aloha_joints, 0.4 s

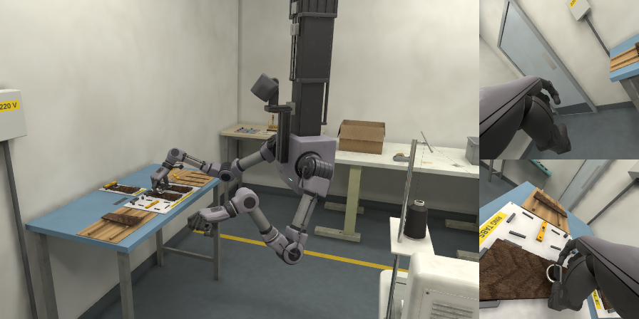R joints 46 31 67 51 -83 -42, 649 -455 21, 8 3 -100, 83 56 8, 20, tips 16 23 108, 23 69 110, 5 45 62, -12 43 56, -28 40 51. L joints 18 11 131 7 -83 7, 548 301 132, 47 0 -88, -88 0 -47, 23, tips 15 -20 108, 23 -72 109, 5 -44 74, -11 -40 66, -27 -37 60. Torso joints 318. Base. Camera 727 1515 773, -25 -93 -28, -97 26 1
[0.317, 0.189, 2.278, 0.129, -1.452, 0.124, 0.24, 0.015, -0.020, 0.108, 0.023, -0.072, 0.109, 0.005, -0.044, 0.074, -0.011, -0.040, 0.066, -0.027, -0.037, 0.060, 0.796, 0.535, 1.169, 0.898, -1.455, -0.737, 0.20, 0.016, 0.023, 0.108, 0.023, 0.069, 0.110, 0.005, 0.045, 0.062, -0.012, 0.043, 0.056, -0.028, 0.040, 0.051, 0.318, 0.000, 0.000, 0.000]

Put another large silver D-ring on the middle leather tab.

[0.317, 0.189, 2.279, 0.129, -1.452, 0.124, 0.24, 0.015, -0.020, 0.108, 0.023, -0.072, 0.109, 0.005, -0.044, 0.074, -0.012, -0.040, 0.066, -0.027, -0.037, 0.060, 0.874, 0.520, 1.029, 0.890, -1.476, -0.777, 0.05, 0.016, 0.028, 0.106, 0.023, 0.063, 0.108, 0.005, 0.045, 0.062, -0.012, 0.042, 0.057, -0.028, 0.040, 0.051, 0.318, 0.000, 0.000, 0.000]
